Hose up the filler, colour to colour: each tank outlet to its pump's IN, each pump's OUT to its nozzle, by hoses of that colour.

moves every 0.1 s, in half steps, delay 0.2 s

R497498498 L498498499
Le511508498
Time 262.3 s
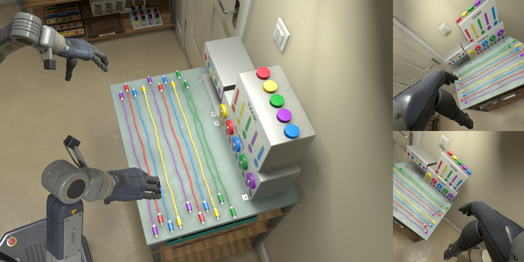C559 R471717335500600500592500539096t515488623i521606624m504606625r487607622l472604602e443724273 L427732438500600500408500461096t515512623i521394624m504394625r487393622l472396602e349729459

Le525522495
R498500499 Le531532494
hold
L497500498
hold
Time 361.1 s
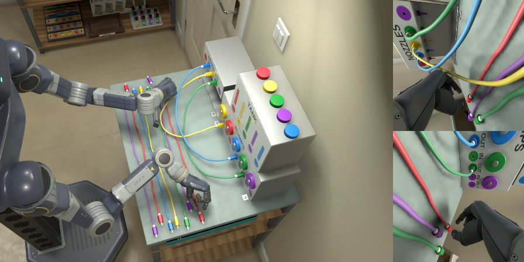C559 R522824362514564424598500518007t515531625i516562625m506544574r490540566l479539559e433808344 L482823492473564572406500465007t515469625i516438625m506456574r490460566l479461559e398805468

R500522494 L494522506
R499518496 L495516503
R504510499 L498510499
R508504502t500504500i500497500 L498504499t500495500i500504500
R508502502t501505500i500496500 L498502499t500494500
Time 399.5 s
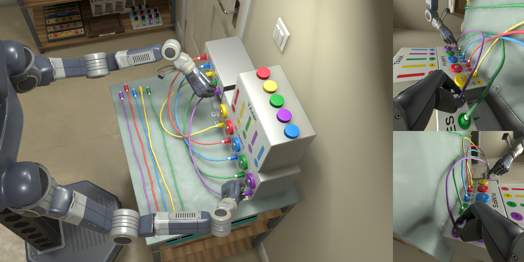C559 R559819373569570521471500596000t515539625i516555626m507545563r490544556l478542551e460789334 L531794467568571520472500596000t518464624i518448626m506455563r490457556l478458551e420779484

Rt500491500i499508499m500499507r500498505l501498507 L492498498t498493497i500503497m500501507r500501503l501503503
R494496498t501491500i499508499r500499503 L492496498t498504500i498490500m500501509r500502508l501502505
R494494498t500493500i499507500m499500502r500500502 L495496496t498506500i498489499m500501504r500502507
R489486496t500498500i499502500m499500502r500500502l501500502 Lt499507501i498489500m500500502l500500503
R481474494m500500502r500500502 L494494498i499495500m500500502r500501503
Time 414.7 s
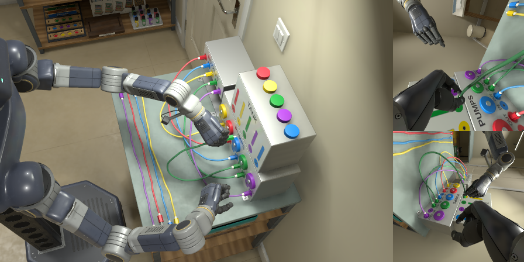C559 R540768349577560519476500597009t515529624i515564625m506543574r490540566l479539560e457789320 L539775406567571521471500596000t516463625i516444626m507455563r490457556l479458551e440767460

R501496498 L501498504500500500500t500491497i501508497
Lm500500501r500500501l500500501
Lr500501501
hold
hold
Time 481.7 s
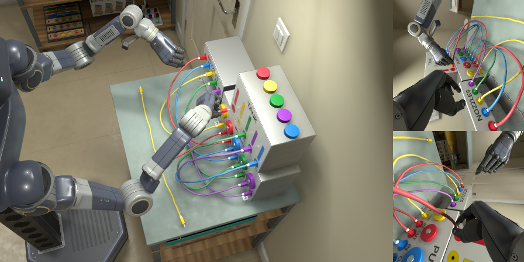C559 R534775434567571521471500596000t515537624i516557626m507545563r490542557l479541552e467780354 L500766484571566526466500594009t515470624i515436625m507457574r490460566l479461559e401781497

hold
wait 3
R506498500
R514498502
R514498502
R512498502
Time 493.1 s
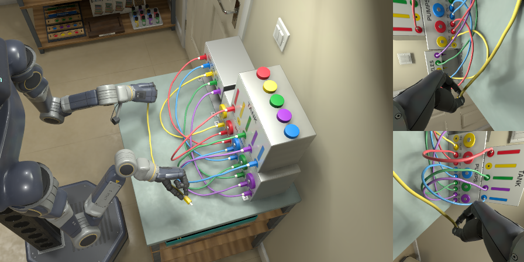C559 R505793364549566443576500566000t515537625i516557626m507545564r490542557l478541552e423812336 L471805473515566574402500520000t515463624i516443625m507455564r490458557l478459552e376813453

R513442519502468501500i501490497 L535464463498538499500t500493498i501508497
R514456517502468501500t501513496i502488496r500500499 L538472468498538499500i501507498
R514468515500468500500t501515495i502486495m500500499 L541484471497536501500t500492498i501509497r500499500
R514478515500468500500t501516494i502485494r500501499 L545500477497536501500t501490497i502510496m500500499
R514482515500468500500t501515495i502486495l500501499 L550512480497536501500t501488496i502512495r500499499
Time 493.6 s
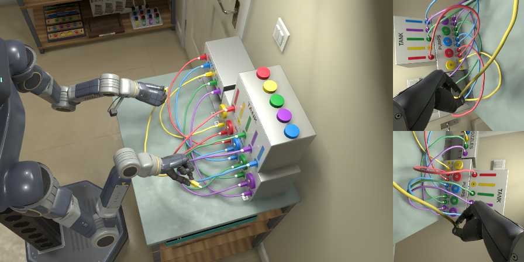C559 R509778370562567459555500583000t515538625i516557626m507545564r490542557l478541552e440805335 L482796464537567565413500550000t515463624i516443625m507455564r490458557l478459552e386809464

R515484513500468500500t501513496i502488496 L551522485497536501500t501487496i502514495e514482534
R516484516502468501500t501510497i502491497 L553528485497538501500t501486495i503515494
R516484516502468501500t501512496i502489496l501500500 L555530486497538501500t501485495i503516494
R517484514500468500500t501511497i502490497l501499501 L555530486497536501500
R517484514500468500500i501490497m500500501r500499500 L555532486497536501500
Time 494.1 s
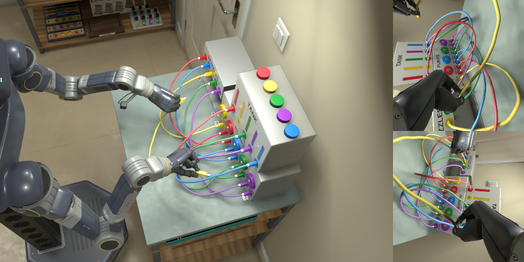C559 R515773375572567482524500597000t515538625i516557626m507545563r490543556l478542551e446801331 L498801457557569545438499579000t516462624i517443625m507455563r490457556l478459551e392804474

R515482513500468500500r500499501 L557536487497536501500
R515482513501468498500 L561542488498530499500
R517484514503470499500 L560548490498522499500
R515486513502472501500 L556548490500514500500
R512486510500476500500 L552542496500510500500
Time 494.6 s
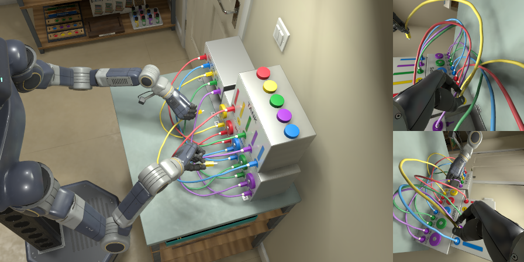C559 R520769380574567504494500600000t515538625i516557626m507545564r490542557l479541552e452796329 L515812453567570525465500594000t516462624i517443625m507455563r490457556l478459551e401796481

R508490507500482500500 L544526501
R505492506500488500500 L532512506t501488496i502514495l500499499
R501496504500494500500 L515502505t500492498i501509497m500500499
L504500501t500494498i501508498m499500500
Lm500500501r500500501l501501501
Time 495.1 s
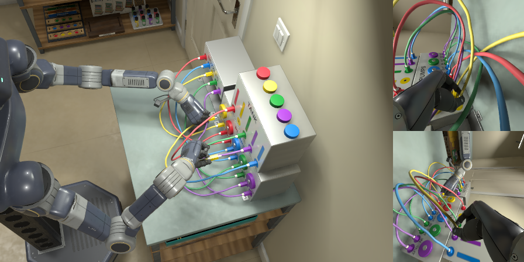C559 R523766383572567517476500597000t515538625i516557626m507545564r490542557l479541552e457791328 L528820453568570521471500596000t516462624i517443626m507455563r490457556l478458551e412791479

Lt500493498
R498498499
hold
hold
hold
L504498501
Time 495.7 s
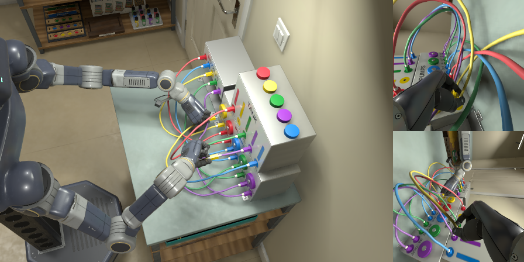C559 R523766383572567518476500597000t515538625i516557626m507545564r490542557l479541552e457791328 L528820453568570521471500596000t516464625i517444626m507455564r490457557l478459552e413790479

L510496501
L514496502
L513496504
L513498504
L515498507
L511496506501500498500t500491497i501509497
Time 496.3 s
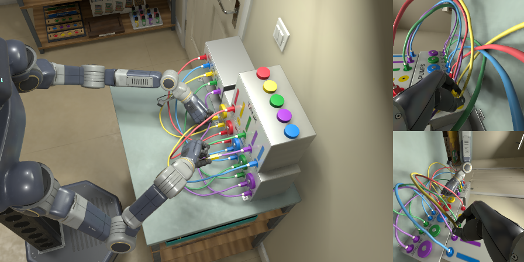C559 R523766383572567518476500597000t515538625i516557626m507545564r490542557l479541552e457791328 L531819454568570521471500596000t516464625i517444626m507455564r490457557l478459552e415789478

Lt500489497i501511496
Lt499488496i501512495m500500499r500500499
Lt500486496i502514495
Lt500482494i503518493
L509496511t501473488i505527487
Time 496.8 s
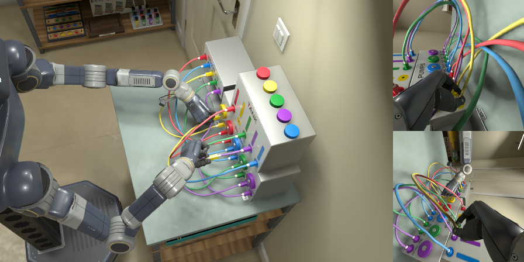C559 R523766383572567518476500597000t515538625i516557626m507545564r490542557l479541552e457791328 L533819454568570521471500596000t517463624i516444626m507455564r490457557l478459552e417788478

L514496515t502470486i505531484
L516496516t502470485
R500500500 L522494517l500499499
L527496521
L528496524
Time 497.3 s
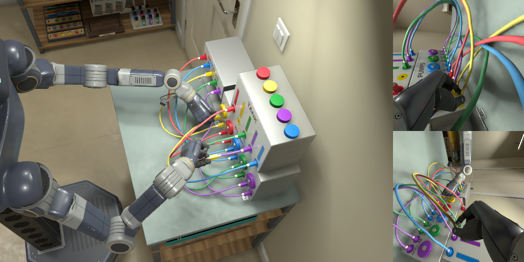C559 R523766383572567518476500597000t515538625i516557626m507545564r490542557l479541552e457791328 L533820454568571520472500596000t517462624i517444626m507455563r490457557l478459552e418787477

hold
L521496519
hold
hold
hold
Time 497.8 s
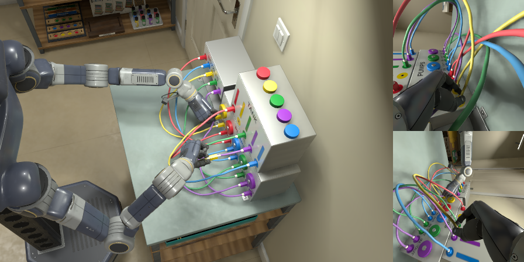C559 R522766383572567518476500597000t515538625i516557626m507545564r490542557l479541552e457791328 L535819455567571519473500596000t518462624i517444626m507455563r490457556l478458551e420785477

L515496513
L506496508
L499498502t500479491i503522489m500501502r500501502l500501501
L492498498t498495497i500506496m500501507r500503504l501502505e491504508
L492496498t497507500i498494499r500502508l501503506
Lt498508501i499492500m499500508r500501507l501502506
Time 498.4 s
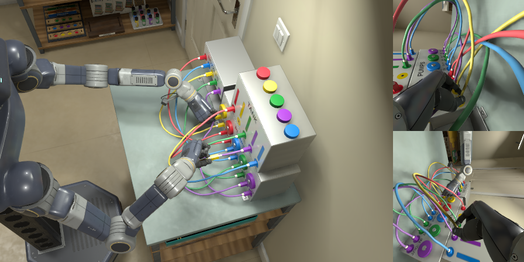C559 R523766383572567518476500597000t515538625i516557626m507545564r490542557l479541552e458791328 L534820455568570520471500596000t517462624i517444626m507456564r490458557l478459551e419787477

Lt499508501i499492501r500500506
L494496498i499495501m500501503r500500504
L489486496t500501500i500499500m500500501r500500504l500500502
R499500502 L478472495m500500501
R498498514500498500500 L456460499501496496500l500500501
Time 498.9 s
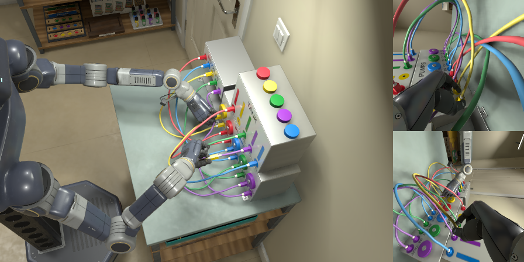C559 R523766383572567518476500597000t515538625i516557626m507545564r490542557l479541552e457791328 L533818454568570521471500596010t515471625i515436626m506457574r490460566l479461558e417787478

R497494530 L436454505502494494500
R497490549500498500500 L417454509502490492500r500500499
R498490565500498500500 L410454513503488490500i499500500r500500498
R498492579499498502500 L414444514503490490500
R499496588499500504500e523478534 L426430516502492494500
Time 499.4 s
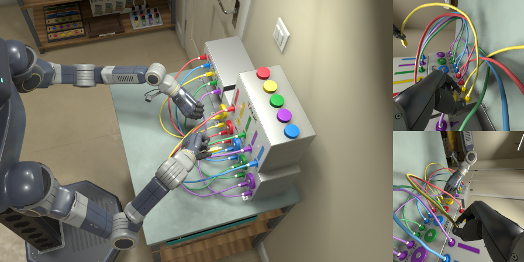C559 R523765391572567519475500597000t515538625i516557626m507545564r490542557l479541552e459790330 L518807455570566526465500594009t515470625i516436625m506456575r490460568l479461560e405793482

R505506590498502506500 L441418515
R511516583498504506500t501512496i502489496 L454408513499498502500e507470536
R524528564499500504500t501514496i502487496r500501499 L467402519499502504500
R537536543501494503500t501515495i502486495m500500499 L477402526499504502500
R543534524502492501500t502517494i503484494 L498414533503506497500
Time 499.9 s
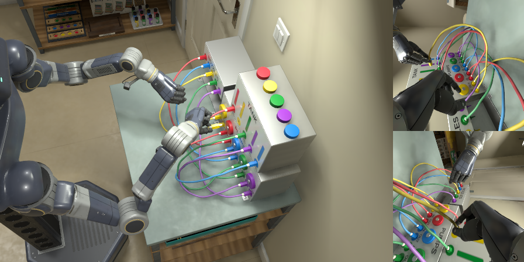C559 R525767414569571517476501597000t515538625i516557626m507545564r490542557l479541552e465784341 L501786460571563530461501592009t515470625i515436625m506456575r490460567l479461560e395795486

R544528512500494500500t502518493i503483493l500501499 L517430539504508493500
R537518508500496500500t502517494i503484494r500500499 L523450534502506492500
R529508507t501512496i502489496 L517470524502504492500
R514500502t501511497i502490497 L508484513
Ri501490497l500499501
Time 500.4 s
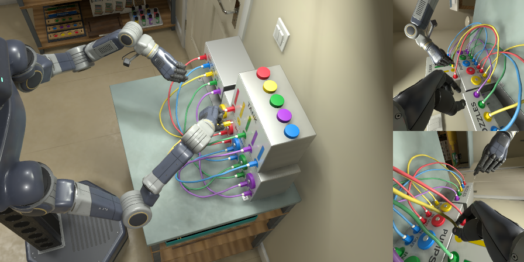C559 R537775420567572520471500596000t515538625i516557626m507545563r490543556l478542551e467781345 L503767469575560527466500594009t515470625i515436625m506456575r490460567l479461560e401783495

Rm500500501r500500501
hold
R498500499
hold
hold
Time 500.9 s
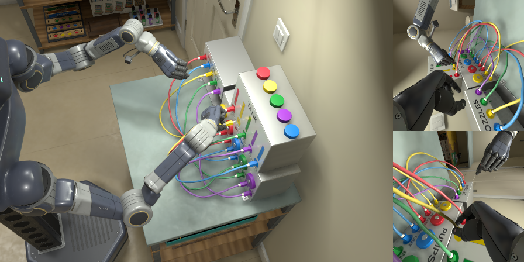C559 R538775421567572520471500596000t515538626i516557626m507545564r490543557l478541552e467780345 L504766470576559527466500594009t515470625i515436625m506456575r490460567l479461560e402782495

hold
R505498497
R513498498
R515498500
R513500504
R515500505
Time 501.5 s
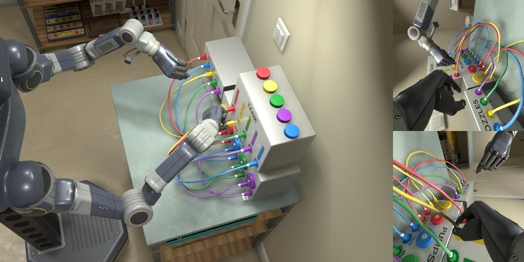C559 R540775421567572520471500596000t515538626i516557626m507545564r490543557l478541552e468780346 L504766470576559527466500594009t515470625i515436625m506456575r490460567l479461560e402782495

R515498505
Rt501512496i502489496
R511498499t500514496i502487496
Rt500515495i502486495m500500499r500500499
Rt500517494i502484494
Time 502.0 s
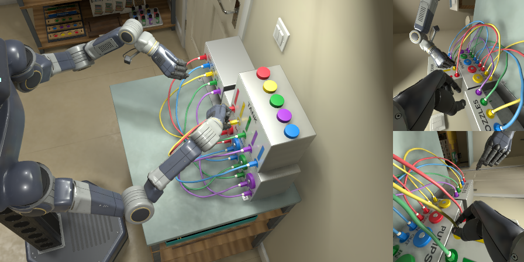C559 R542775422567572520471500596000t516538626i516557626m507545564r490543557l478541552e469777347 L504766470576559527466500594009t515470625i515436625m506456575r490460567l479461560e402782495

Rt501519493i503482493l501501499
Rt501520493i503481493
Rt501523491i503478491
R511500497t502532484i505469484
R518502495t502534483i505468483
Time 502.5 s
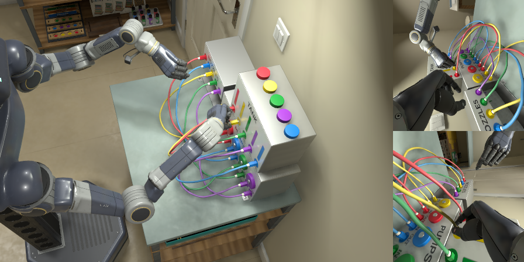C559 R543775422566572520471500596000t516538625i517557626m507545563r490543556l478542551e469777347 L504766470576559527466500594009t515470625i515436625m506456575r490460567l479461560e402782495

R521500498t501534483i503468482
R530498499
R535498501
R538500499
R532504498
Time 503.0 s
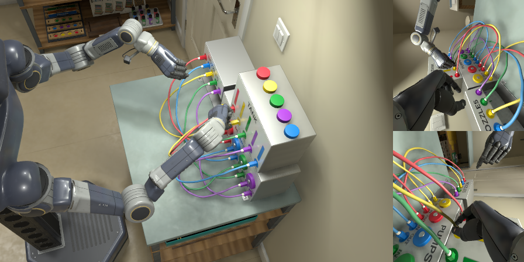C559 R544775422565573520470500595000t517539625i517556626m507545563r490543556l478542551e470776348 L503765470576559527466500594009t515470625i515436625m506456575r490460567l479461560e402782495

hold
hold
hold
hold
R520504498 L504504501t500504500i500496500
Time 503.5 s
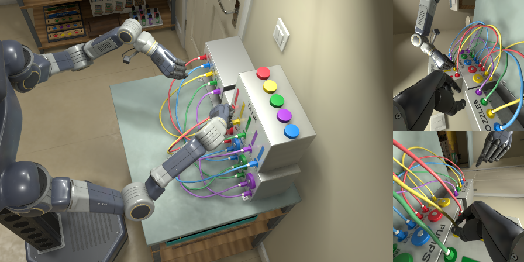C559 R545775423565573521470500595000t518539625i517556626m507545563r490543556l478542551e471774349 L503765470576558527466500594009t515470625i515436625m506456575r490460567l479461560e402782495

R511502497i505468483 L501504503499498502500t500506500i500494500
R501500498t500524489i503476489m500499502r500499502l500499501 L497502503499496502500
R492498498t499506496i500494496m500498505r500498506l500499502 L491498501
R492498498t498493499i498506499m500499507l501497506 L485496501499496502500
Rt498492500i498508500r500499507l501498507 L479492502
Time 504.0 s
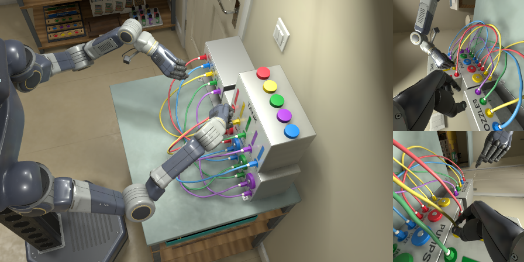C559 R545775423566572520470500596000t517539625i517556626m507545563r490543556l478542551e470776348 L503766471576559528465500594015t515475625i515432625m506456575r490460567l479461560e401783495

Rt499492500i499508500 L474492502499496502500
R493494496t499494500m499500502r500499503l500500503 L473492504499494502500
R489484494t500493500i500507500m499500502 L475494507499494502500
R480472491m500500502r500500501l500500501 L475494507499494502500
R461462483501502498500m500500502 L471492505499494504500
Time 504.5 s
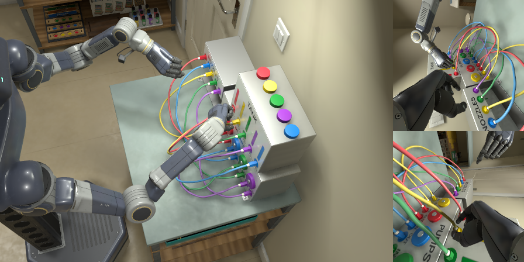C559 R544775422567572520471500596010t515529624i515564625m507544571r490540565l479539559e470777348 L498765472573561531461500592018t515476625i515430625m506456575r490460567l479461560e399783496

R441458475502506494500m500500502 L467492506499494504500
R424460463502510494500 L467492506499492504500
R417466451502512494500 L468492507497492503500
R429478433502512494500 L470492507497494503500e485496508
R444488417501512496500 L471492505499494504500
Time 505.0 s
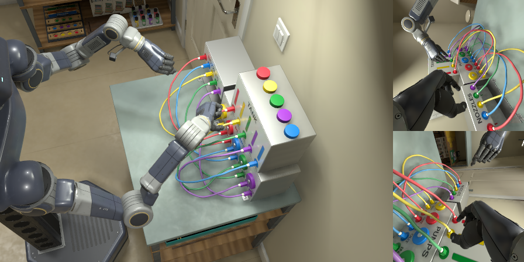C559 R531765417570569518475500597018t515524624i515570625m506544574r490540566l479539560e467781344 L490763474569563534456500590018t515476625i515430625m506456575r490460567l479461560e395784497

R461496406500512500500 L475494505501494503500
R473502401499512502500 L477494505499494502500
R478506398499512502500 L480496504499496502500
R477506400498512499500e471520453 L480496502499496502500
R477504407498510499500 L482496503499496502500
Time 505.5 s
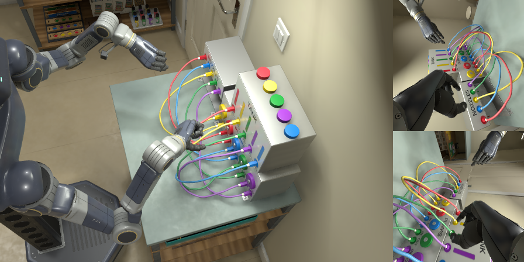C559 R517762395574567511486499599018t515524624i515570625m506544574r490540566l479539560e460790333 L483762477566565538450500587018t515476625i515430625m506456575r490460567l479461560e391783499

R481504416499510502500 L487496502499496502500
R487504435499508502500 L489496501
R491502455 L491496501
R495500477500502500500
hold
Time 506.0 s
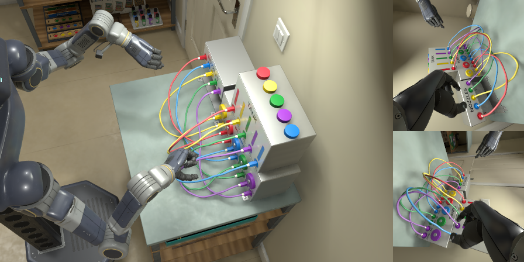C559 R512763371574567503496500600018t515524624i515570625m506544574r490540566l479539560e452795323 L479761478563567539447500585018t515476625i515430625m506456575r490460567l479461560e390783499

hold
hold
hold
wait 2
L511506504499502502500t500494500i500505500
L531516508499506502500
